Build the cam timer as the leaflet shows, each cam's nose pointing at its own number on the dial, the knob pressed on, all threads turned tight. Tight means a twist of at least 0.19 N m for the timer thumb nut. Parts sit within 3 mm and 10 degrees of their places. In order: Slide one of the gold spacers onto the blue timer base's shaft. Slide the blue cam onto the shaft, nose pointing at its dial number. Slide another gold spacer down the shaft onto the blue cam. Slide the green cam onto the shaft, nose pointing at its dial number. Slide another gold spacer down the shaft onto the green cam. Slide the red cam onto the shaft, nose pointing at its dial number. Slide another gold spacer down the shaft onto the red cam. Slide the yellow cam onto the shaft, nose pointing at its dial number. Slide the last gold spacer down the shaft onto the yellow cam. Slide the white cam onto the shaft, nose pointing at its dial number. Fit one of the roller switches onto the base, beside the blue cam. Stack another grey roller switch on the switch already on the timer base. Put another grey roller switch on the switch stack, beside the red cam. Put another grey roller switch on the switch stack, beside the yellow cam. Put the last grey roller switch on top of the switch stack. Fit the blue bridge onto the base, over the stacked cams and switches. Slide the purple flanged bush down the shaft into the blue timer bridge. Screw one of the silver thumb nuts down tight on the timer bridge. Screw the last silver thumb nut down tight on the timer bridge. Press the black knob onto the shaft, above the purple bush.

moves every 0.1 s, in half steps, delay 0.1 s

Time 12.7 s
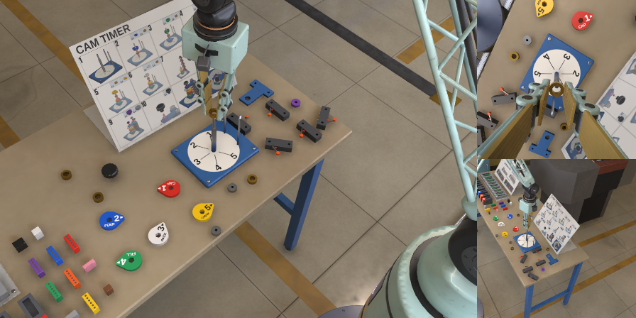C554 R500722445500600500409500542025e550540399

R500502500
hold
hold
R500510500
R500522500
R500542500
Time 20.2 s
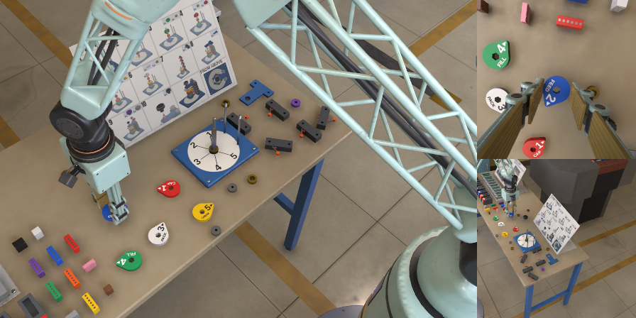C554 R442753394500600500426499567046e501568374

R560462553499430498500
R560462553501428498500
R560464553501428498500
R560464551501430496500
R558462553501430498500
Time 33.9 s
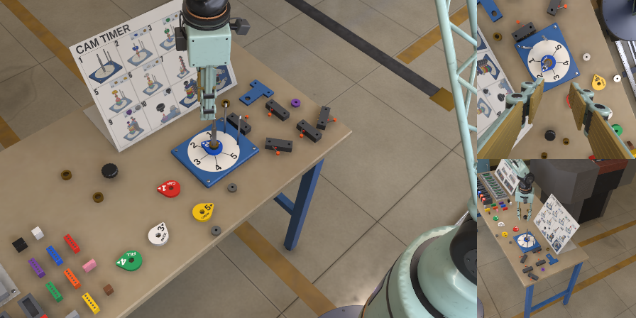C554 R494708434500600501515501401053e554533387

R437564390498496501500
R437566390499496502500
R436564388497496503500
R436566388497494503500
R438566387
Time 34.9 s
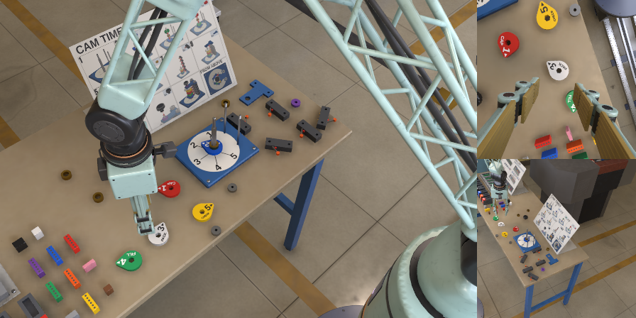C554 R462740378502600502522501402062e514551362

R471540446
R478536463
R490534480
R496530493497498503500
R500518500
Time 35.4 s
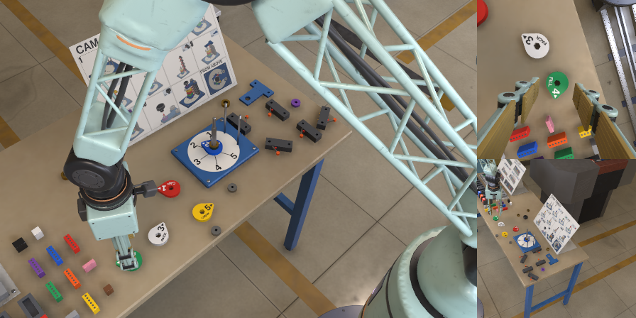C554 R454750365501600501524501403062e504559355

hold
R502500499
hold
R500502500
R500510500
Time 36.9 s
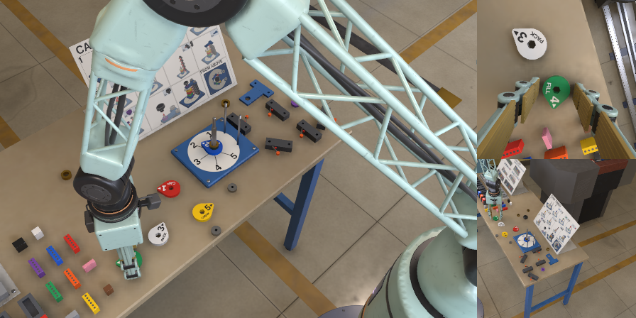C554 R455761365500600500524500403062e497567357

hold
hold
hold
hold
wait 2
R501484502
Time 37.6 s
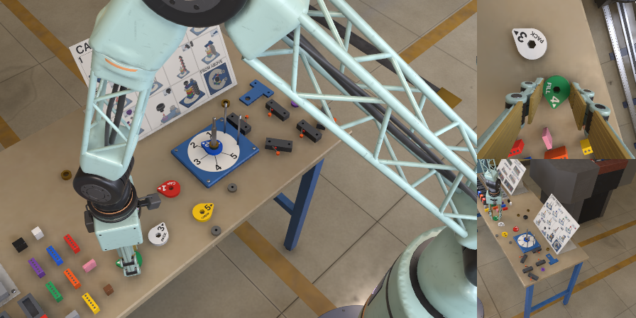C554 R454761365500600500524500403046e497567357

R504464507500496500500
R518448530500484500500
R532442557500468500500
R550444587498452499500
R561446605499444498500
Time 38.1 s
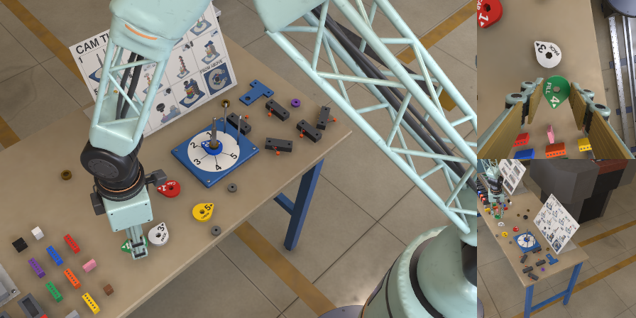C554 R459750373499600500540501408046e505559360

R561450611501440498500
R563452608503440497500
R563452608503440497500
R561452611503440497500
R561452609503440497500
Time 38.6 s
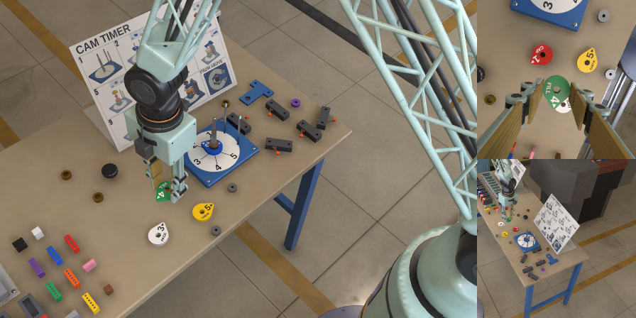C554 R475737402498600498583500444046e523548378

R563452608503442497500
R563452610505440496500
R562450613505440496500
R556456602503444497500
R550464589503452497500
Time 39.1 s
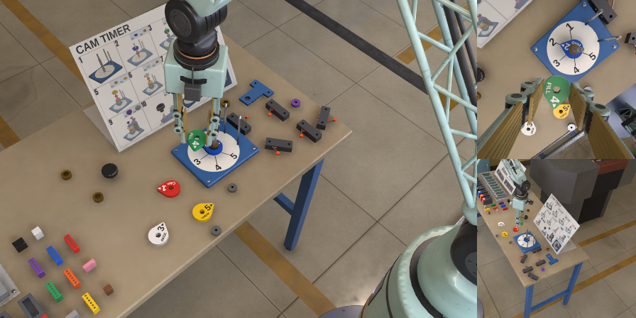C554 R492724430499600499600501495046e542541392

R541476571505462496500
R529490554505472496500
R516506533503482497500
R506518513
R501516502
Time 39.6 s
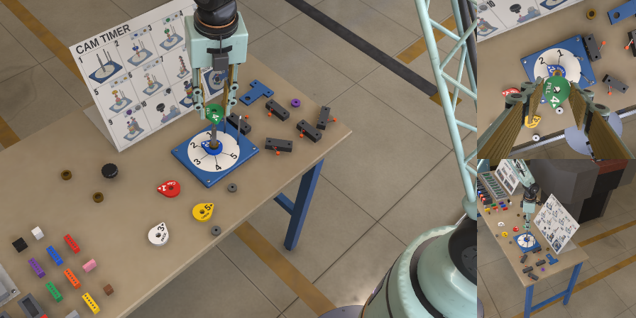C554 R500721445500600499597501522046e550540399

hold
R500500500
hold
hold
hold
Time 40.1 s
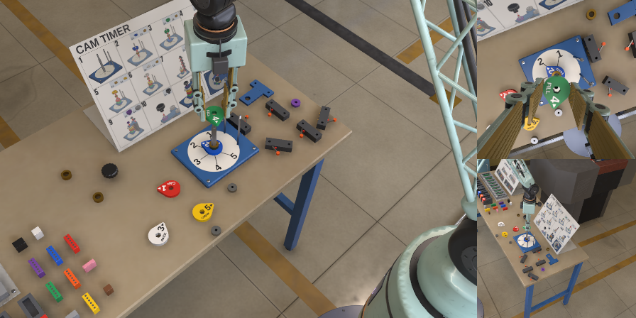C554 R500722445500600500597500522046e549541399

R500506500
R500514500
R500522500
R500526500
R500546500
R500566500
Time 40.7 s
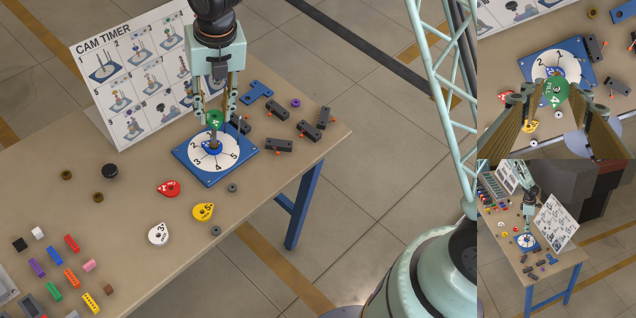C554 R500726445500600500597500522046e547543402

R500580500
R502578499
R500568500
R500554500
R500536500
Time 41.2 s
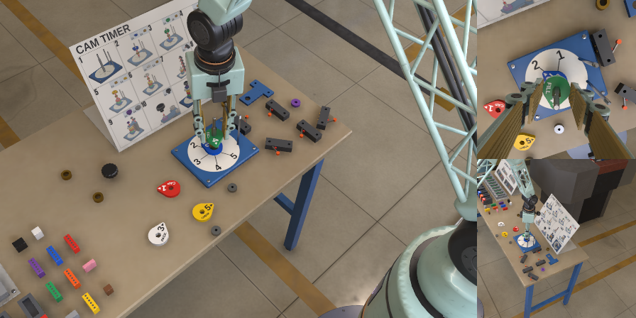C554 R500745445500600500597500522046e537554410

R500520500
R500508500
hold
hold
R500500500
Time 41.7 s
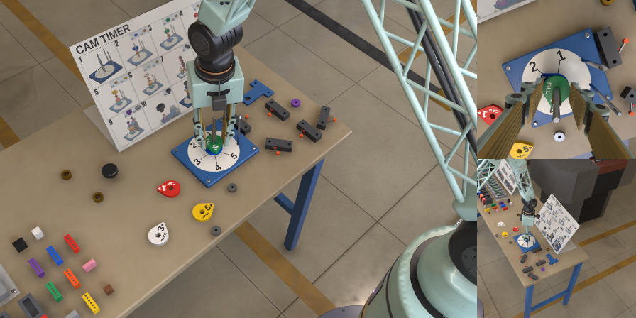C554 R500750445500600500597500522046e535558413

hold
hold
hold
R500500500500500500511
hold
hold
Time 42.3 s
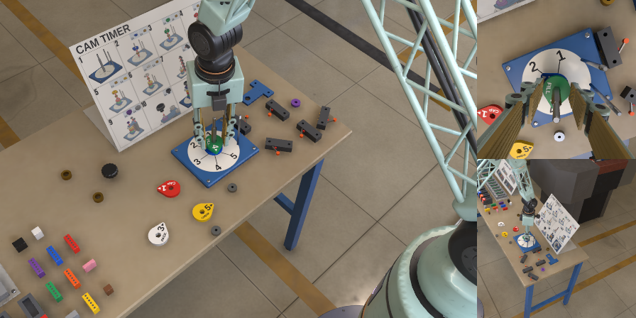C554 R500750445500600500597500522051e535558413

hold
hold
hold
R500484500
R500462500
R500426500
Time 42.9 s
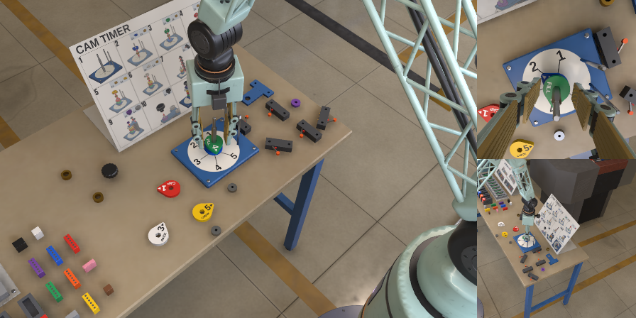C554 R500748445500600500597500522058e535557412

R500402500
R502394506
R502406514
R505438536
R510470560499500498482
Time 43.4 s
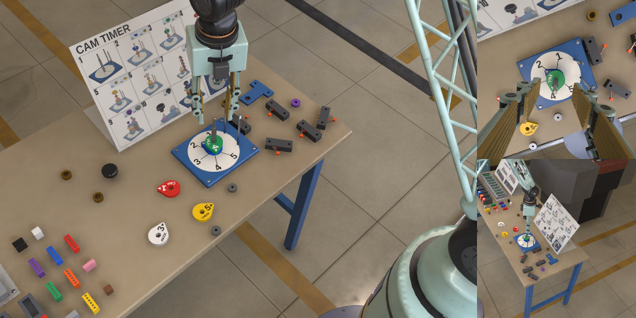C554 R500724447499600501597501522058e548543402

R512512588
R518542605
R519560616
R521562615
R518558599
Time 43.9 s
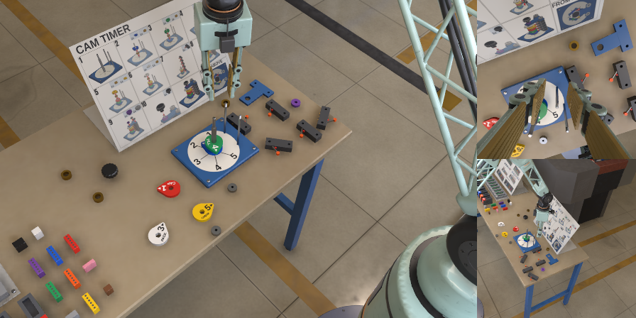C554 R504731472500600498597500522040e549550416

R515558583504500501500
R511552562
R507548542
R504546526
R503548516
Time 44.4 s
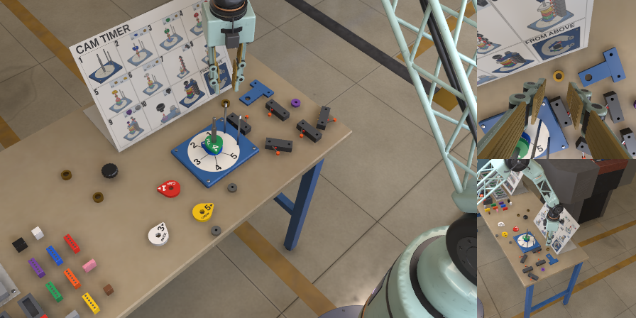C554 R507745489500600498597500522040e548564433

R500542508
R501532502
R500516500
hold
hold
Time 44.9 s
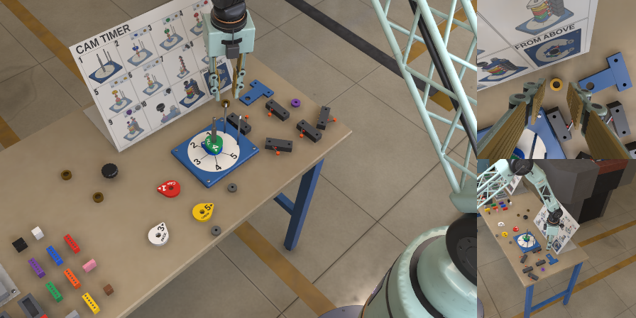C554 R507753491500600500597500522040e546570438

hold
R500512500
R500522500
R500534500
R502536499
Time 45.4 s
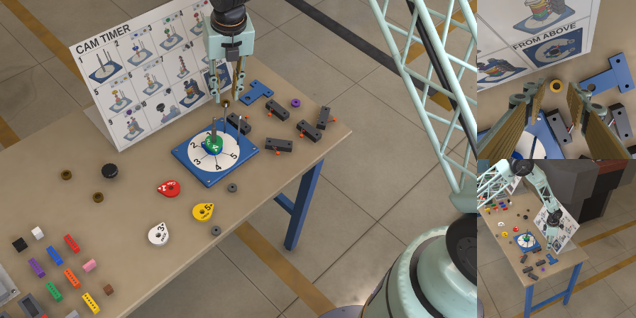C554 R507756491500600500597500522040e545572438

R500530500
R500520500
R499510498
hold
hold
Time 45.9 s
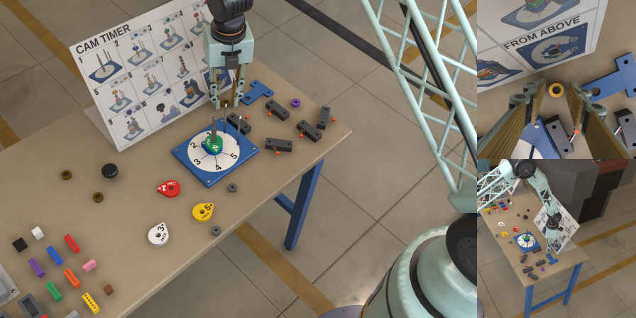C554 R507762490500600500597500522040e543576441

R500498500500500500474
hold
hold
hold
hold
hold
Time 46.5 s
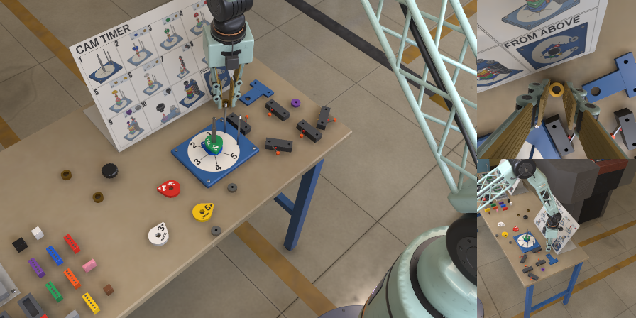C554 R507761490500600500597500522025e543576441

hold
hold
R500482500
R499460498500502500500
R498424486500508500500
R496398472500518500500
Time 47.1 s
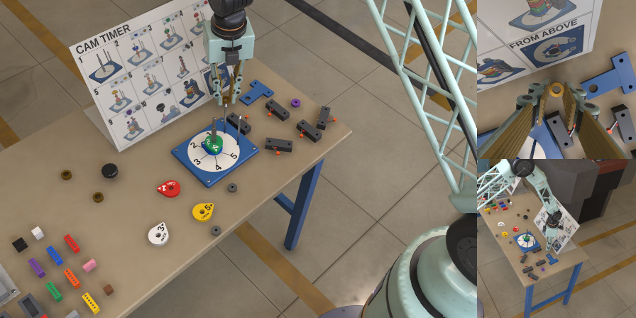C554 R507756490500600500598500521024e544573439

R492386446499534498500
R488390426498548499500
R484406407496560499500
R482416395496566499500
R482432393495566497500
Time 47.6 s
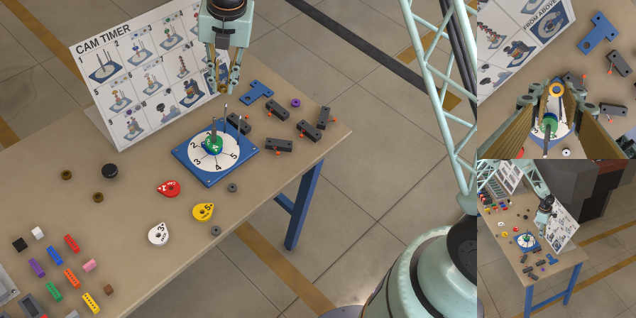C554 R504729472499600502598502481024e550552419

R483444398495564497500
R486460414493556498500
R486476429494546500500
R489498443494536500500
R493514456496528499500
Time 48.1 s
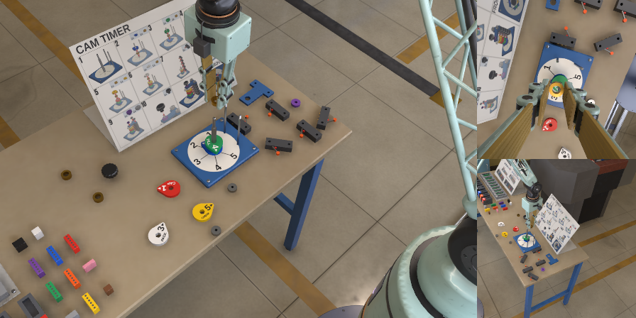C554 R501717450500600502577501436024e552539400

R494526475498516501500
R497526490498506501500
R500518500
hold
hold
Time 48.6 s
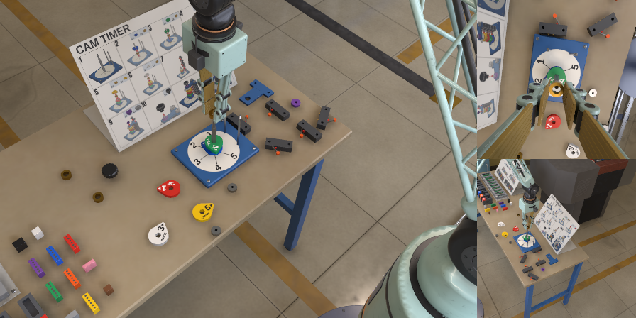C554 R500723445501600500570499428024e549541399

hold
R499510498
R499524498
R500542500
R502556499
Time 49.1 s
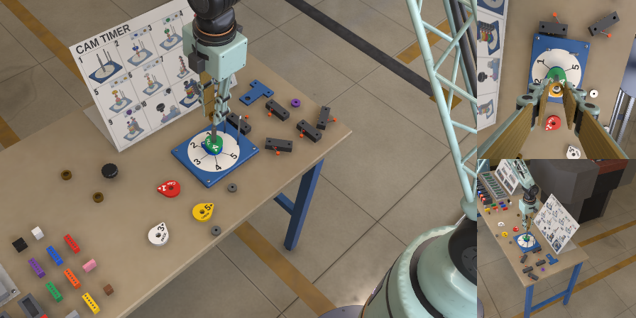C554 R500726445500600500570500428024e548542400

R500572500
R500580500
R500572500
R500558500
R500536500
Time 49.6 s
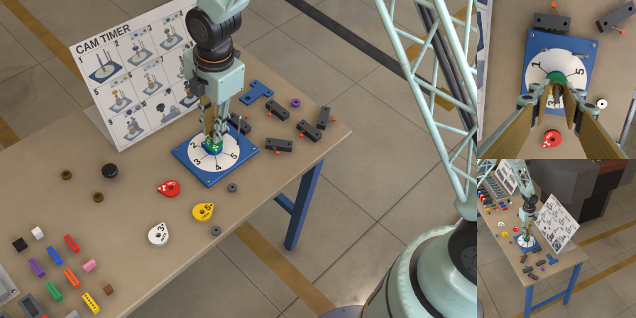C554 R500744445501600499570499428024e538553409

R500522500
hold
hold
R500502500
hold
R500502500500500500511
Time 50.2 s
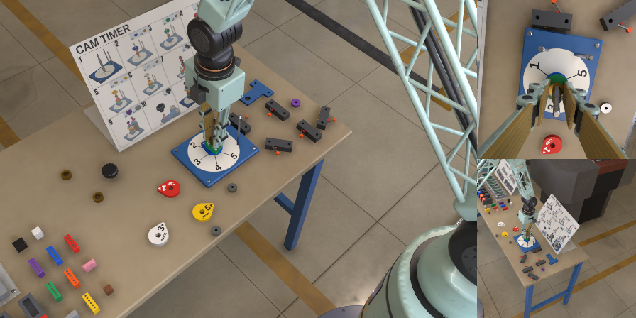C554 R500748445500600500570500428024e536556412

hold
hold
hold
hold
hold
R500482500
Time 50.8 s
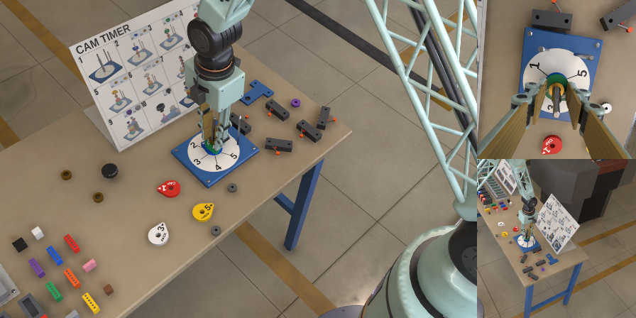C554 R500748445500600500570500428036e536556412

R500462500
R502434499
R500418500
R497422497500502500500
R491444492500506500500
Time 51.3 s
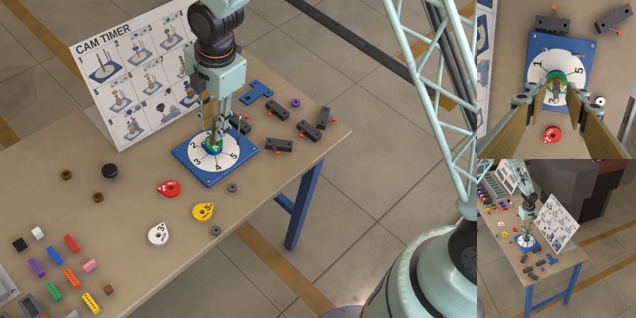C554 R500736445500600500570500428036e542548406

R476480476498516499500
R461506455498528499526
R441532437499542498500
R431550425500550500500
R427558420500552500500
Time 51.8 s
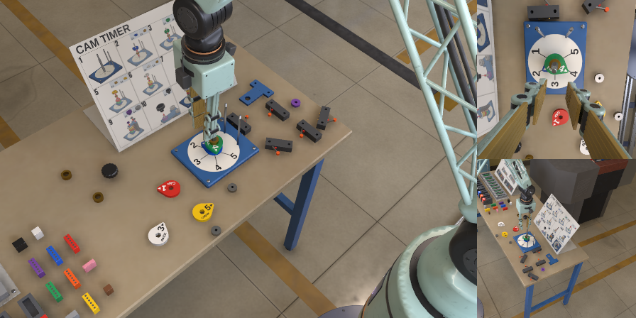C554 R492732436500600500554500416036e539546398

R434556422499550502500
R444548434499542502500
R455542449499532502500
R468538464497522503500
R478536475497516505500
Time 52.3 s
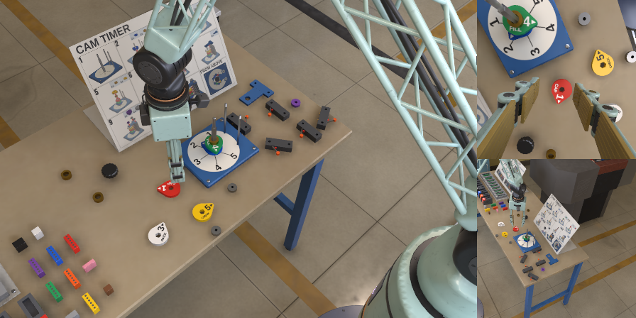C554 R476745418502600501515501401062e521555391

R490532488
R496526495499502502500
R502514499
R500506500
hold
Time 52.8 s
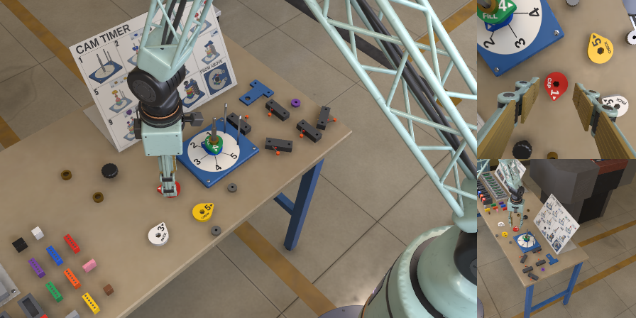C554 R473753415501600500508500400062e516561391

hold
R500510500
R501522502
R501534502
R500536500
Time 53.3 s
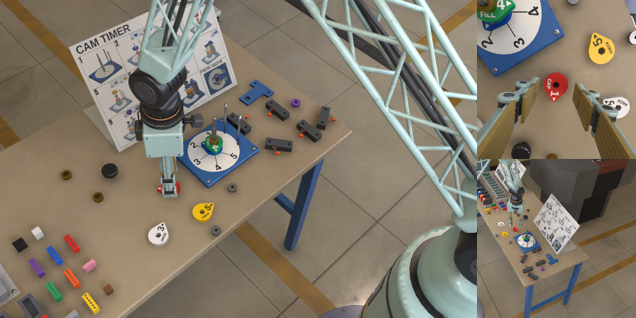C554 R473755415500600500508500400062e515562392

R500530500
R500520500
R500508500
hold
hold
